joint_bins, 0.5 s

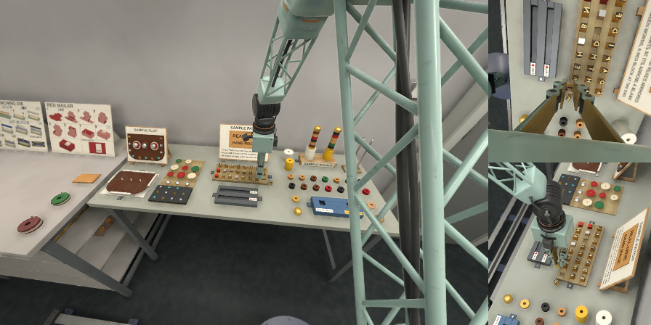R joints -18 31 115 0 34 -72, 669 208 85, 0 0 -100, 100 0 0, 16. Torso joints 21. Camera 64 219 660, 76 8 -65, 11 -99 0

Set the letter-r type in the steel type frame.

106 120 146 128 117 150 21 128
